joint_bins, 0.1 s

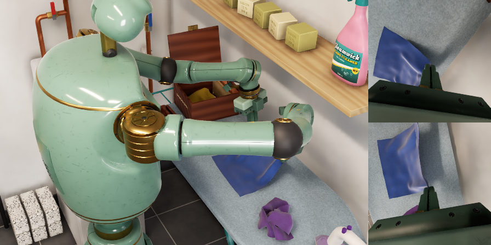R joints 97 32 -116 85 -91 58 -61, 530 -133 975, 8 31 -95, 100 2 9, 2. L joints 60 12 -55 80 89 -120 -162, 530 55 978, 13 -10 -99, 96 28 9, 2. Torso joints 404. Base. Camera -268 -1173 2016, 33 75 -58, 91 -41 -1

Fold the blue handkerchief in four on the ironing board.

128 128 128 127 128 128 127 0 128 128 128 127 128 128 127 1 128 128 128 128
